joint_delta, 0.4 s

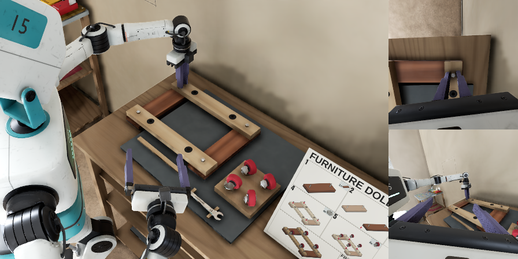R joints 11 57 -8 133 -55 47 -33, 353 -68 255, 15 99 -7, 94 -16 -29, 128. L joints 87 47 -84 55 -94 91 133, 576 438 58, 0 0 -100, 81 59 0, 21. Torso joints 297. Base. Camera 247 -741 1076, 21 65 -73, 95 -30 1

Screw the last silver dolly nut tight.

L500497500493500503507495 B500500500
